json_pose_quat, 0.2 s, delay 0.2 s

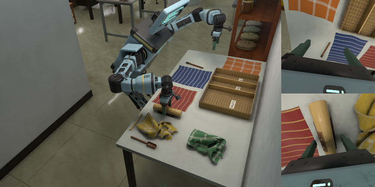R 426 -473 839, 0 1 -100, 0 -100 -1, 80. L 559 193 1013, 0 0 -100, 0 -100 0, 110. Base. Camera 863 -1525 1825, -41 69 -60, 88 47 -7
{"right": {"position": [0.426, -0.473, 0.839], "rotation": [0.004, -1.000, -0.001, 0.000], "gripper": 0.080}, "left": {"position": [0.559, 0.193, 1.013], "rotation": [0.000, -1.000, 0.000, 0.000], "gripper": 0.110}, "base": [0.000, 0.000, 0.000]}

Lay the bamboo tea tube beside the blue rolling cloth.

{"right": {"position": [0.425, -0.473, 0.831], "rotation": [0.005, -1.000, -0.001, -0.001], "gripper": 0.070}}
